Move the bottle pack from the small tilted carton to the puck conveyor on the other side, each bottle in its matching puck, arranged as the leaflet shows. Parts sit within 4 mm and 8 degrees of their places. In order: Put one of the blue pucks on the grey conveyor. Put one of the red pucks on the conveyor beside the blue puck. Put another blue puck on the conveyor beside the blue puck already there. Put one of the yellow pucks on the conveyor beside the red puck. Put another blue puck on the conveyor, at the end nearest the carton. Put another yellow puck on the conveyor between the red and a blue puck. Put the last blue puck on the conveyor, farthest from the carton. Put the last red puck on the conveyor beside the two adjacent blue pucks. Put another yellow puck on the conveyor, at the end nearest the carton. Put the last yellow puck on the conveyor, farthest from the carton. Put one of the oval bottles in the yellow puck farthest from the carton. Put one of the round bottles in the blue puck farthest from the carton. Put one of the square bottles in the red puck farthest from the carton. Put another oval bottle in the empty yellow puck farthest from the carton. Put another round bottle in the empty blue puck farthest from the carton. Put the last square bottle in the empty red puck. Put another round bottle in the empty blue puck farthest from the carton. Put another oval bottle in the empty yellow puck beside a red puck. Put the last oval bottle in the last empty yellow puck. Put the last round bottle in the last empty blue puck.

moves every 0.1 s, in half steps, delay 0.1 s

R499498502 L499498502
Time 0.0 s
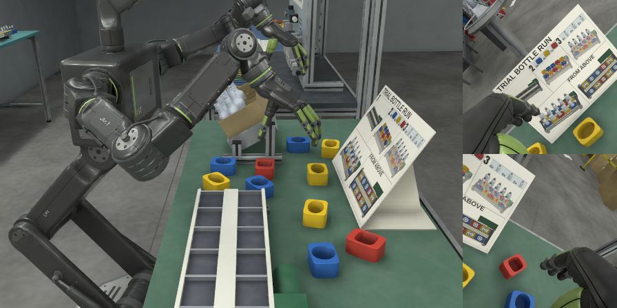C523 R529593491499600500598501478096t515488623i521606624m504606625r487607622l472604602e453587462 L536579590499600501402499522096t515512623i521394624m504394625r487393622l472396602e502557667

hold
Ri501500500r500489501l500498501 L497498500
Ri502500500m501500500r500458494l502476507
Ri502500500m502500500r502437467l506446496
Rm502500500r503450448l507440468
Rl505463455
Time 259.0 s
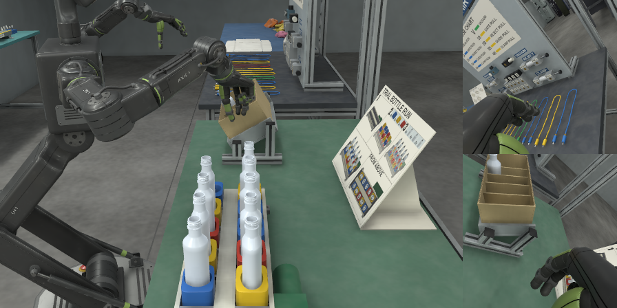C523 R501601561512599500552494585032t515523624i524570625m506570625r490540566l479540559e432578490 L441579734526595517420531448096t515512623i521394624m504394625r487393622l472396602e349578744

R479500603500500487500
R479502603500500487500
R479502603500500487500
R478502602500500487500
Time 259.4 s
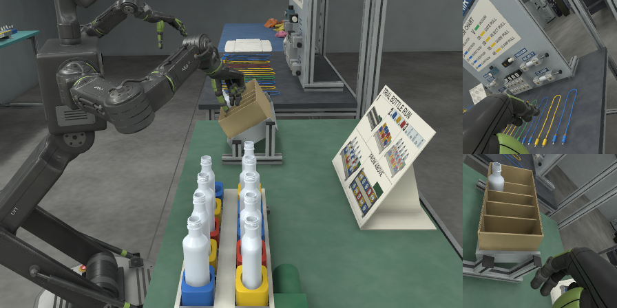C523 R497601584521598499551490585032t515523624i524570625m506570625r490540566l479540559e443576497 L440579734526595517420531448096t515512623i521394624m504394625r487393622l472396602e349579744

R478502602502500488500e562492560
R479502603502500488500e564486571
R480500602500500487500
R479502601500500487500
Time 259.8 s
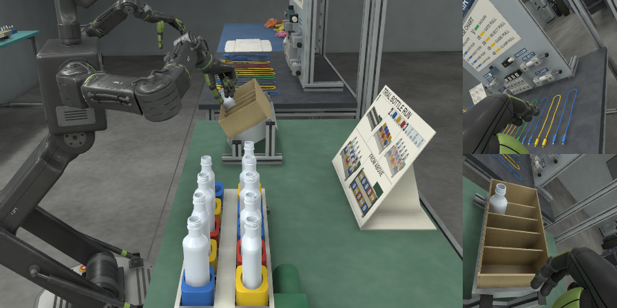C523 R493602607530595498551486585032t515523624i524570625m506570625r490540566l479540559e457575511 L441579734525595517420531448096t515512623i521394624m504394625r487393622l472396602e349579744

R478502602500500487500
R480502602500500487500
R480500602500500487500e540488611
R479502601499500489500e531486609
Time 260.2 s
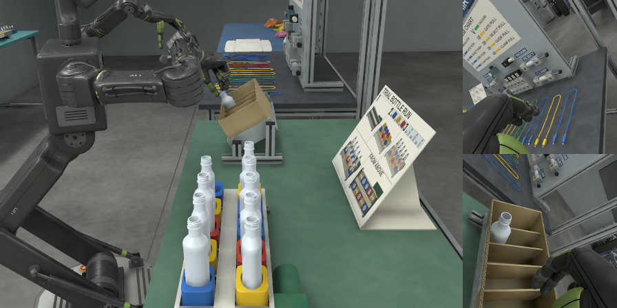C523 R490603630539592498549482585032t515523624i524570625m506570625r490540566l479540559e469573532 L441579734525595517420531448096t515512623i521394624m504394625r487393622l472396602e349579744

R479502601500500490500e521490611
R479502601500500490500e513496612
R480500599500500490500e504496611
R484506594502500491500e497500600
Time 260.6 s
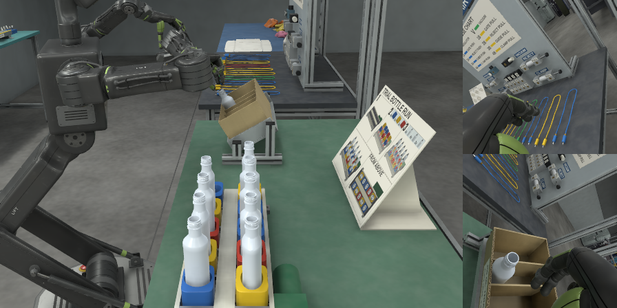C523 R486603653545589497548479585032t515523624i524570625m506570625r490540566l479540559e474571557 L441579734525595517420531448096t515512623i521394624m504394625r487393622l472396602e349579744

R488510582501498493500e492504588
R496518556501498496500e492508558
R503518528501500496500
R505512507
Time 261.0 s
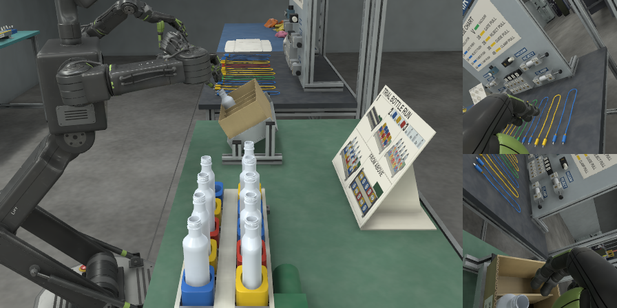C523 R484606669549587497547477585032t515523624i524570625m506570625r490540566l479540559e473571575 L441579734525595517420531448096t515512623i521394624m504394625r487393622l472396602e350579744

hold
R500498497
hold
hold
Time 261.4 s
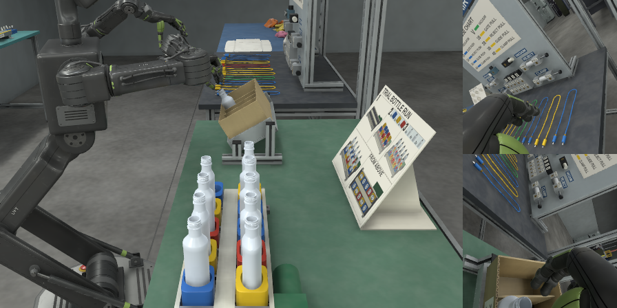C523 R485608669550587497547477585032t515523624i524570625m506570625r490540566l479540559e473572576 L441579734526595517420531448096t515512623i521394624m504394625r487393622l472396602e350579744

hold
R498498496
R498498493
hold
hold
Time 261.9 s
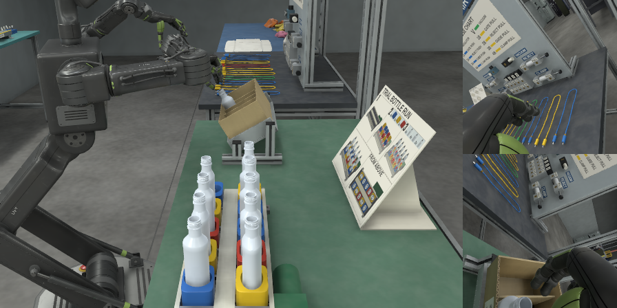C523 R485608669550587497547477585032t515523624i524570625m506570625r490540566l479540559e473572576 L441579734526595517420531448096t515512623i521394624m504394625r487393622l472396602e350579744

hold
R504504501
R510512503
R517526501503500500500
R521536499
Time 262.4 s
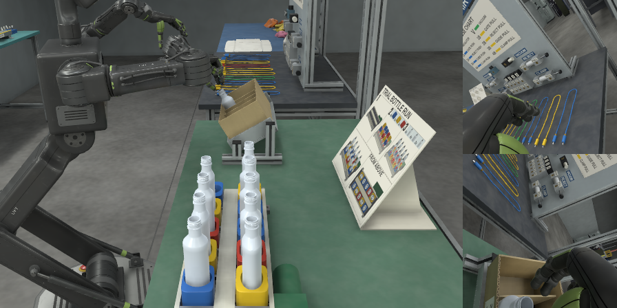C523 R486609669550587496547477585032t515523624i524570625m506570625r490540566l479540559e473573576 L441579734526595517420531448096t515512623i521394624m504394625r487393622l472396602e350579744

R518534497
R512520497
R505510497
hold
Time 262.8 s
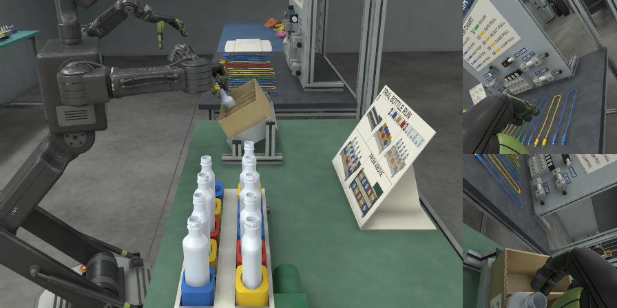C523 R490616669550587497547476585032t515523624i524570625m506570625r490540566l479540559e473578575 L441579734525595517420531448096t515512623i521394624m504394625r487393622l472396602e350579744

hold
hold
Rt500505500i500496500m500495500
hold
Ri500496500m500495500
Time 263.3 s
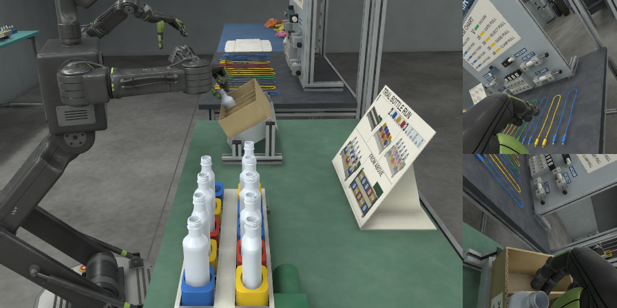C523 R490617669550587497547476585030t515524624i524570625m506569626r490540566l479540559e473578575 L441579734526595517420531448096t515512623i521394624m504394625r487393622l472396602e350579744

Rt500504500i500496500m500495500
Rt500504500i500496500m500495500
Rt500504500i500495500m500494500
Rt500499500i500495500m500500499
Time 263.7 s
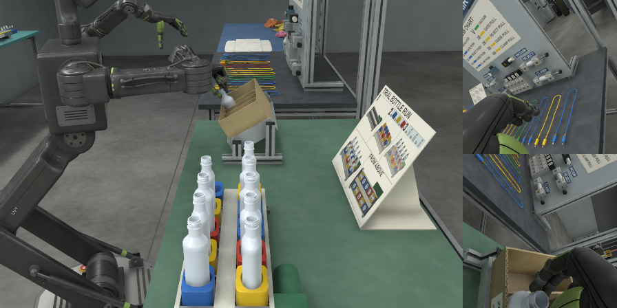C523 R490617669550587497547476585020t515529624i524564625m506563626r490540566l479540559e473578575 L441579734526595517420531448096t515512623i521394624m504394625r487393622l472396602e350579744

Rt501505498i499498499m500497498
Rt502515496i499496498m500493497r500500498l500500498
Rt502518495i498495498m500492497r500500497
R494490498i499493498l501500497
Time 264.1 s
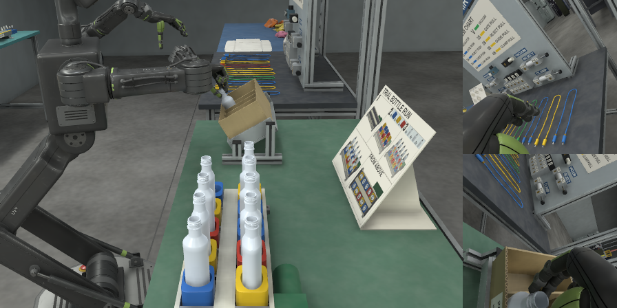C523 R491617669550587497547476585018t515530624i524563625m506562625r490540566l479540559e473578575 L441579734526595517420531448096t515512623i521394624m504394625r487393622l472396602e350579744

R488478498m500492497r500500497
R476456499r500500497l501501498
R462432500l500500498e494454513
R452418500t501516495i498492498m499491497r500500497l500500498
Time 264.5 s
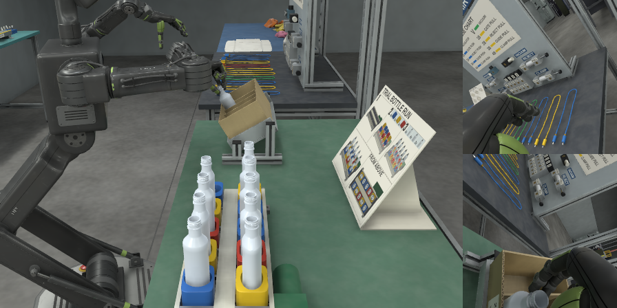C523 R488612669550587498547475585016t515531624i524563625m507562625r490540562l479540556e473576575 L441579734525595517420530448096t515512623i521394624m504394625r487393622l472396602e350579744

R446410500l500500498
R453416491i498492497m499491496r500501497l500501498
R463430476499500502500t501517494l500501498
R479446450499500504500t501518494i499491497r500501498l500501498
